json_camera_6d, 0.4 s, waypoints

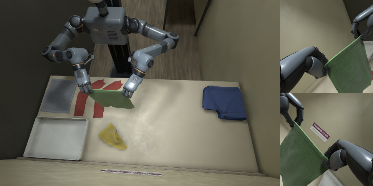R -295 -16 881, 14 69 71, 23 68 -70, 1, tips 17 40 124, 24 58 125, 6 57 125, -13 51 121. L -79 2 864, -28 59 76, 41 -64 65, 0, tips 18 -42 122, 24 -57 123, 6 -51 125, -13 -49 121. Base. Camera 1196, -4 -39 -92
{"right": {"position": [-0.295, -0.016, 0.881], "rotation": [0.962, -0.266, 0.060, 0.231, 0.677, -0.699], "gripper": 0.001, "thumb": [0.017, 0.040, 0.124], "index": [0.024, 0.058, 0.125], "middle": [0.006, 0.057, 0.125], "ring": [-0.013, 0.051, 0.121]}, "left": {"position": [-0.079, 0.002, 0.864], "rotation": [-0.867, -0.494, 0.064, 0.411, -0.638, 0.652], "gripper": 0.000, "thumb": [0.018, -0.042, 0.122], "index": [0.024, -0.057, 0.123], "middle": [0.006, -0.051, 0.125], "ring": [-0.013, -0.049, 0.121]}, "base": [0.000, 0.000, 0.000]}

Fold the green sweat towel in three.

{"right": {"position": [-0.299, -0.017, 0.881], "rotation": [0.962, -0.265, 0.060, 0.230, 0.677, -0.699], "gripper": 0.000, "thumb": [0.017, 0.041, 0.123], "index": [0.024, 0.054, 0.124], "middle": [0.006, 0.056, 0.125], "ring": [-0.013, 0.051, 0.121]}, "left": {"position": [-0.079, 0.002, 0.864], "rotation": [-0.867, -0.494, 0.064, 0.412, -0.638, 0.651], "gripper": 0.000, "thumb": [0.022, -0.072, 0.105], "index": [0.023, -0.039, 0.115], "middle": [0.006, -0.039, 0.118], "ring": [-0.013, -0.050, 0.121]}, "base": [0.000, 0.000, 0.000]}
